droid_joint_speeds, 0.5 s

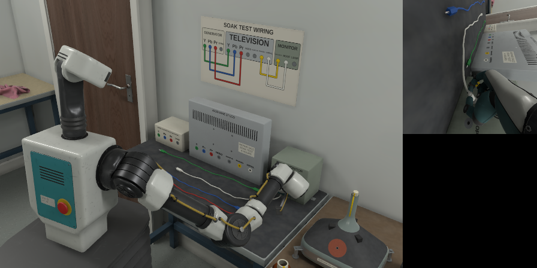R joints 32 41 75 75 -61 -102, 620 -459 817, 67 -20 -71, 31 95 3, 0, tips 18 37 105, 22 56 108, 6 44 64, -10 41 57, -21 40 52. Torso joints 272. Base. Camera -659 -713 1703, 81 39 -44, 44 -90 0

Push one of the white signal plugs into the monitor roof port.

[0.00, 0.00, 0.00, 0.00, 0.00, 0.00, 1.00, 0.002, 0.011, -0.008, 0.002, -0.009, -0.007, 0.000, 0.002, -0.002, -0.001, 0.003, -0.003, -0.001, 0.002, -0.002, 0.000, 0.000, 0.000, 0.000]
